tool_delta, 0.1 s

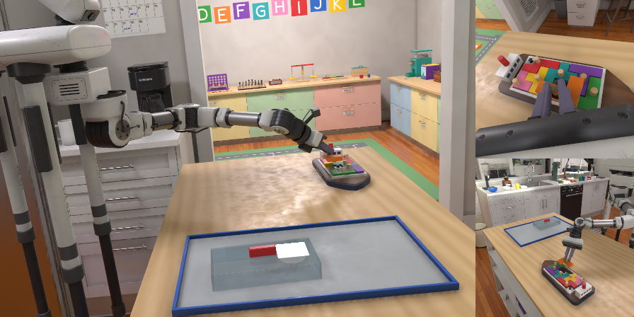R 271 423 1570, 70 59 41, 51 -1 -86, 13. Base. Camera 525, -2 26 97, 100 9 0

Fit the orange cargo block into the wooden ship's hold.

R495491520504500497488 B500500500
